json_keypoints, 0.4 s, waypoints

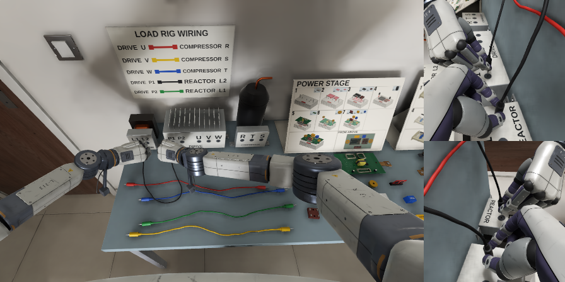R 587 162 56, 76 8 -65, -3 100 9, 2, tips 14 33 124, 16 56 126, 6 44 66, -10 42 59, -22 40 54. L 583 267 57, 76 -3 -64, -4 100 -9, 1, tips 14 -36 124, 16 -59 125, 7 -44 66, -10 -42 59, -21 -40 54. Base. Head 0 52. Camera 125 0 707, 61 0 -79, 0 -100 0
{"right": {"points": [495.8, 152.7, 133.6, 587.4, 151.1, 55.3, 586.7, 173.4, 57.2], "thumb": [14.5, 32.9, 124.4], "index": [16.2, 56.5, 125.5], "middle": [6.4, 44.2, 66.3], "ring": [-9.6, 41.8, 59.1], "little": [-21.9, 40.3, 53.5]}, "left": {"points": [491.7, 271.2, 134.2, 583.1, 277.7, 56.0, 583.9, 257.0, 57.9], "thumb": [14.2, -36.0, 124.0], "index": [15.9, -59.4, 125.1], "middle": [6.6, -44.1, 65.8], "ring": [-9.9, -42.1, 59.4], "little": [-21.1, -40.1, 53.8]}, "base": [0.0, 0.0, 0.000], "head": [-0.001, 0.909]}

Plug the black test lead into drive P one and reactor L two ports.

{"right": {"points": [508.5, 154.4, 135.7, 598.6, 153.2, 55.7, 598.2, 173.2, 57.5], "thumb": [14.5, 38.9, 122.3], "index": [16.6, 51.6, 124.7], "middle": [6.4, 44.1, 67.3], "ring": [-9.7, 41.8, 59.1], "little": [-21.2, 40.5, 52.8]}, "left": {"points": [506.1, 274.1, 134.7, 596.3, 278.6, 55.0, 596.7, 258.7, 56.8], "thumb": [15.7, -42.2, 122.4], "index": [16.6, -54.3, 123.6], "middle": [6.5, -44.2, 65.2], "ring": [-10.0, -42.2, 59.3], "little": [-20.8, -40.8, 53.4]}, "base": [0.0, -0.1, 0.000], "head": [-0.002, 0.909]}
